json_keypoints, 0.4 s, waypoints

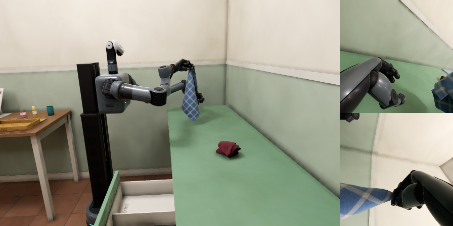R 592 112 1222, 98 -3 -18, 12 81 57, 0, tips 16 41 125, 24 53 126, 6 46 124, -14 43 56. L 651 315 934, -10 -89 -44, -99 11 0, 40, tips 16 -19 123, 26 -75 125, 6 -75 124, -13 -40 67. Base. Camera 438 -1534 1338, -1 97 -26, 100 0 -4
{"right": {"points": [473.8, 115.5, 1243.5, 590.6, 104.3, 1216.4, 593.1, 120.5, 1227.8], "thumb": [16.0, 41.1, 124.5], "index": [24.0, 52.7, 125.6], "middle": [5.6, 46.1, 124.0], "ring": [-13.6, 43.1, 56.5]}, "left": {"points": [662.7, 422.1, 986.8, 621.5, 318.1, 934.2, 680.7, 311.7, 934.1], "thumb": [16.5, -18.7, 123.3], "index": [26.1, -74.6, 124.7], "middle": [5.6, -74.8, 124.4], "ring": [-13.1, -39.9, 66.9]}, "base": [0.0, 0.0, 0.000]}

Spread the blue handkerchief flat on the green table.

{"right": {"points": [462.7, 90.3, 1243.7, 579.3, 103.0, 1216.7, 578.5, 119.4, 1228.1], "thumb": [19.3, 65.8, 114.5], "index": [23.0, 38.0, 119.7], "middle": [5.6, 36.7, 118.9], "ring": [-13.5, 42.8, 56.4]}, "left": {"points": [670.6, 374.6, 1010.5, 602.7, 285.0, 959.0, 658.4, 263.1, 958.5], "thumb": [16.6, -18.9, 123.3], "index": [25.7, -74.3, 124.7], "middle": [5.6, -74.4, 124.4], "ring": [-13.1, -39.9, 67.0]}}
